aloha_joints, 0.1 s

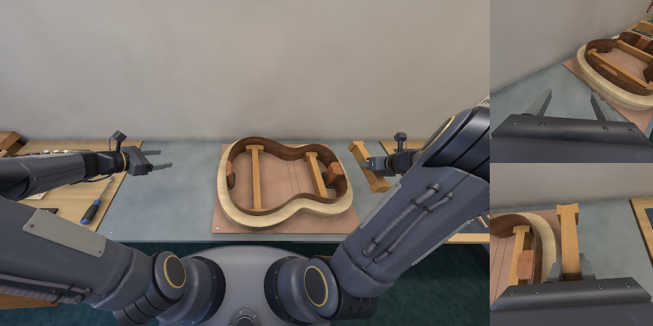R joints 0 23 -54 101 60 37 86, 467 -501 997, 60 -1 -80, 1 -100 1, 28. L joints 26 10 -11 111 54 54 59, 453 309 1053, 57 -59 -57, -71 -70 0, 77. Torso joints 538. Base. Head 0 52. Camera 47 0 1544, 61 0 -79, 0 -100 0
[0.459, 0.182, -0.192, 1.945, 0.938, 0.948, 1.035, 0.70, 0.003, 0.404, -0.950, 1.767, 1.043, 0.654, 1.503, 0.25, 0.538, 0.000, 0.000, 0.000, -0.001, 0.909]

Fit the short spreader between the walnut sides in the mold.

[0.460, 0.184, -0.192, 1.945, 0.940, 0.948, 1.033, 0.70, -0.225, 0.333, -1.016, 1.895, 0.961, 0.528, 1.631, 0.00, 0.538, 0.000, 0.000, 0.000, -0.001, 0.909]
